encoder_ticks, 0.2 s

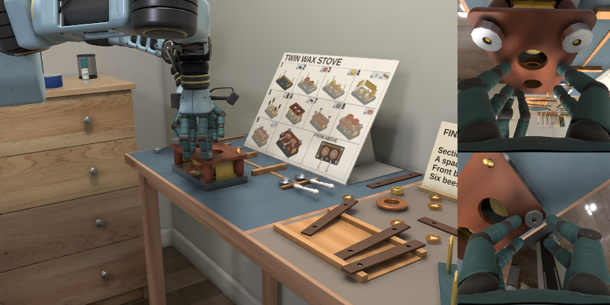R joints 100 62 -112 124 -93 76 10, 388 -219 909, 0 0 -100, -62 -78 0, 31, tips 18 -23 131, 19 24 131, -19 23 131, -19 -23 131. L joints 87 9 -100 84 -83 52 71, 446 -132 911, -1 -48 -88, 100 -1 0, 60, tips 18 38 131, 19 -38 132, -19 -38 131, -19 38 131. Torso joints 697. Base. Camera -62 -1103 1179, 49 83 -27, 85 -52 -3
3191,2748,769,3453,990,2918,2159,31,18,-23,131,19,24,131,-19,23,131,-19,-23,131,3034,2155,908,3003,1107,2638,2852,60,18,38,131,19,-38,132,-19,-38,131,-19,38,131,697,0,0,2048

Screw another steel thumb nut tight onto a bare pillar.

3199,2772,756,3461,984,2916,1727,31,18,-23,131,19,24,131,-19,22,131,-19,-23,131,3019,2152,897,2995,1096,2621,2846,70,20,41,132,19,-45,133,-19,-37,131,-19,38,131,698,0,0,2048
